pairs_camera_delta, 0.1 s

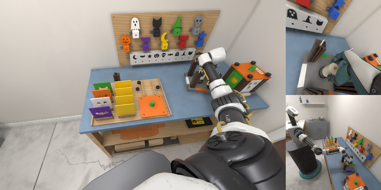R 433 -157 826, -4 63 78, 58 -62 53, 33, tips 15 21 125, 24 69 126, 6 69 125, -10 42 56, -22 42 51. Base. Head -29 49. Camera 641, 1 -63 -78

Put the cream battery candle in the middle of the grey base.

position x=+0 y=+7 z=+9 rotation rx=+0.1 ry=+0.1 rz=-0.1 grip=-15 thumb thumb_x=+2 thumb_y=+17 thumb_z=-4 index index_x=-2 index_y=-11 index_z=-3 middle middle_x=+0 middle_y=-7 middle_z=-2 ring ring_x=+0 ring_y=+0 ring_z=+0 little little_x=+1 little_y=-1 little_z=+1 | base forward=+0 left=+0 turn_left=+0.0 | head pan=-0.1 tilt=-0.2
